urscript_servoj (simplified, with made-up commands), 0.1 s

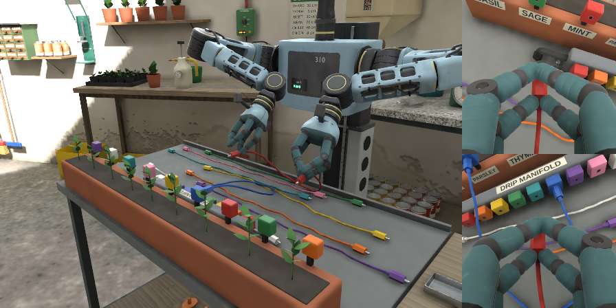R joints 107 16 -112 124 -133 84 47, 464 -4 148, 76 1 -65, -23 -93 -28, 0, tips 19 -2 130, 19 7 132, -19 7 131, -19 -10 131. L joints 115 69 -122 134 -139 67 6, 513 258 164, 73 10 -67, 26 -95 14, 0, tips 19 3 130, 19 -6 132, -19 -8 131, -19 9 131. Torso joints 652. Base. Camera 1146 689 478, -65 -68 -34, -72 70 -3
right: servoj([1.8670, 0.2812, -1.9527, 2.1600, -2.3297, 1.4717, 0.8242])
right: rq_move(255)
right: set_thumb([0.019, -0.002, 0.130])
right: set_index([0.019, 0.007, 0.132])
right: set_middle([-0.019, 0.007, 0.131])
right: set_ring([-0.019, -0.010, 0.131])
left: servoj([2.0017, 1.2127, -2.1256, 2.3350, -2.4207, 1.1691, 0.1125])
left: rq_move(255)
left: set_thumb([0.019, 0.003, 0.130])
left: set_index([0.019, -0.006, 0.132])
left: set_middle([-0.019, -0.008, 0.131])
left: set_ring([-0.019, 0.009, 0.131])
set_torso([0.652])
set_base([0.000, 0.000, 0.0000])

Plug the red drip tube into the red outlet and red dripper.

right: servoj([1.8154, 0.1383, -1.9249, 1.9860, -2.3723, 1.3662, 0.7524])
right: set_thumb([0.019, 0.032, 0.101])
right: set_index([0.019, -0.040, 0.082])
right: set_middle([-0.019, -0.039, 0.082])
right: set_ring([-0.019, 0.038, 0.083])
left: servoj([1.9827, 1.1979, -2.1152, 2.2294, -2.3889, 0.9923, -0.0182])
left: set_thumb([0.019, -0.031, 0.102])
left: set_index([0.019, 0.041, 0.081])
left: set_middle([-0.019, 0.038, 0.084])
left: set_ring([-0.019, -0.038, 0.084])
